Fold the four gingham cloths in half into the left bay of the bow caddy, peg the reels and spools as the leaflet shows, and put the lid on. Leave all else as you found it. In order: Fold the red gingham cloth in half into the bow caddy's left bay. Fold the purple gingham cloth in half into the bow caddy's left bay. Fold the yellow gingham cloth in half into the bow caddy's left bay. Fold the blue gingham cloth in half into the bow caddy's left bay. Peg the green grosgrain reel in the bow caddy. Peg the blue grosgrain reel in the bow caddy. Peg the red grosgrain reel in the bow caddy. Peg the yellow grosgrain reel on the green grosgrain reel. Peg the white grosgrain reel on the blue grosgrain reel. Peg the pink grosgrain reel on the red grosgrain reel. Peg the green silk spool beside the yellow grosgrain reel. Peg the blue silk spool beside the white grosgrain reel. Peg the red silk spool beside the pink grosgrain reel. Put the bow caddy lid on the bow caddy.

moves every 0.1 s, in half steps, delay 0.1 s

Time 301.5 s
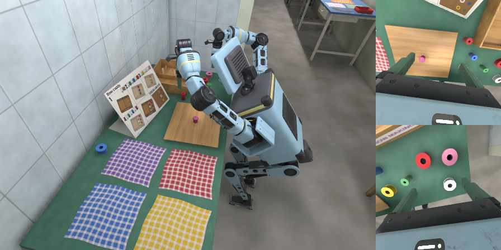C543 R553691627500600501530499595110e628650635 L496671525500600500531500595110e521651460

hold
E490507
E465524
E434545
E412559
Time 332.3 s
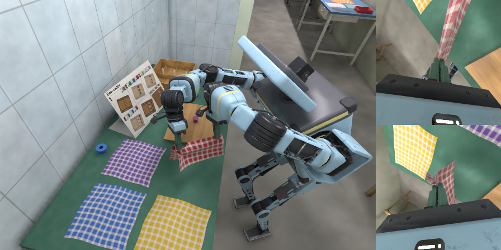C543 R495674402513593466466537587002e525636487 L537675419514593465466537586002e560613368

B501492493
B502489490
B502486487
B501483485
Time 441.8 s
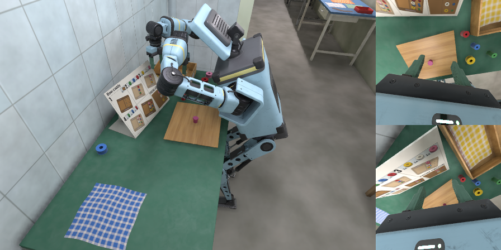C543 R455660546500600500559500581066e513620596 L492661519500600500559500581066e484623444

B490536520
B490535520
B491533519
B492532518
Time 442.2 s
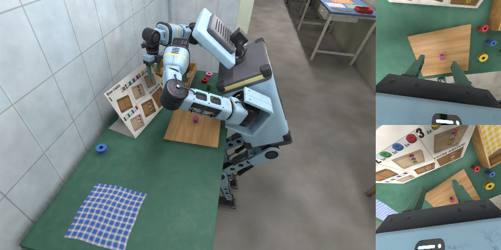C543 R454660522500600500554500584066e509620575 L493661497500600500554500584066e490623421

B492529516
B493526514
B494522513
B495519511
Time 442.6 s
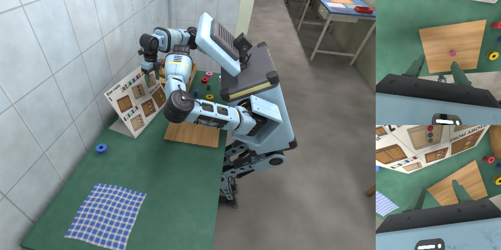C543 R455660503500600500550500586066e507620559 L495661480500600500550500586066e495623405

B495515509
B497511506
B498507504
hold
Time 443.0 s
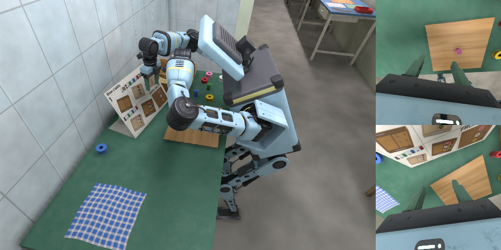C543 R456660495500600500548500588066e506620552 L496661473500600500549500587066e498623397

B501503502
B504508504
B507514507
B510519510
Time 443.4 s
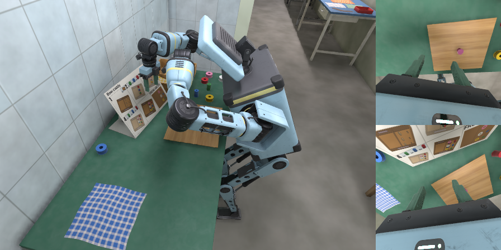C543 R454660491500600500547500588066e504620548 L494661469500600500548500588066e497623393

B512524513
B514529515
B515532516
B516534517
